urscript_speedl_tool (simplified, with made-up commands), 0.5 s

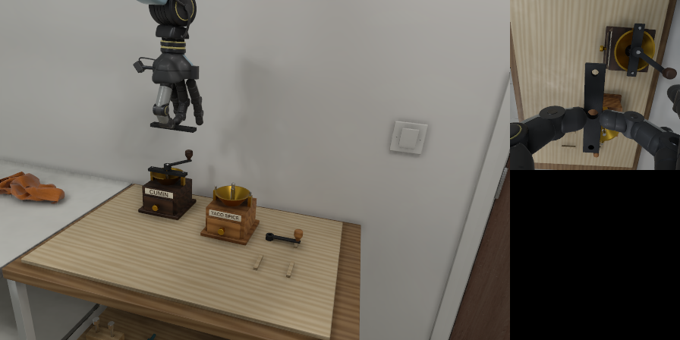R -193 245 930, 0 100 0, 26 0 97, 14, tips 0 -21 159, 30 96 176, 0 15 161, -30 95 176. Camera 550, 2 36 93, 100 -6 0

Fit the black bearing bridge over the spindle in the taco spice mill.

speedl(in_tool([-0.207, 0.051, 0.075, 0.00, 0.00, 0.03]), a=5)
rq_move(255)
set_thumb([0.000, 0.000, 0.000])
set_index([0.000, 0.000, 0.000])
set_middle([0.000, 0.000, 0.000])
set_ring([0.000, 0.000, 0.000])
